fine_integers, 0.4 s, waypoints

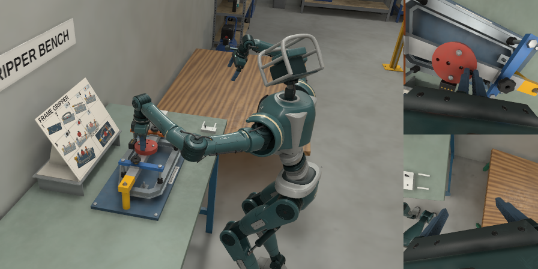R 477 -340 255, 40 -4 -92, 61 -73 30, 110. L 480 446 167, 0 1 -100, -48 88 1, 8. Base. Camera -434 1545 1086, 43 -74 -51, -85 -52 5
47659,-34032,25457,27092,10474,5458,11000,47984,44576,16746,7744,-30426,-188,849,0,0,0

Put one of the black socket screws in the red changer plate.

47681,-34042,25455,27094,10472,5462,11000,47994,44447,16557,-799,-31337,-70,0,0,2,1
